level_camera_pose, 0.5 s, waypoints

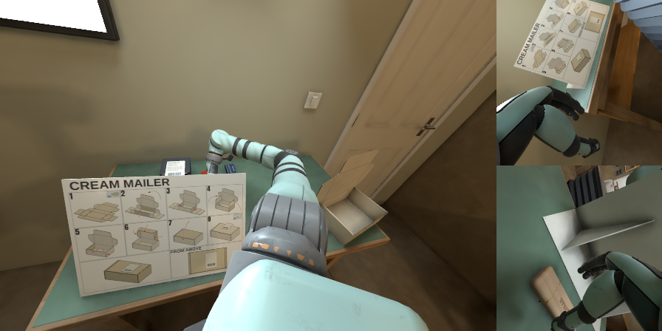R -103 502 455, -38 91 -14, 23 -5 -97, 73, tips 12 -3 104, 17 82 105, 4 82 106. L -396 455 -97, -18 97 15, -31 8 -95, 41, tips 12 -12 105, 18 -67 105, 3 -66 105. Base. Head -72 36. Camera 569, 8 61 79, 99 -13 0
R474625364462591486523495403073t500500500i500500500m500500500 L401614226482597515469508405041t500500500i500500500m500500500 B500500500 E500500

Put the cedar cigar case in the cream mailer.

R471628362461591486523495403065t500505500i500495500m500496500 L401614226482597515469509405042 E501500
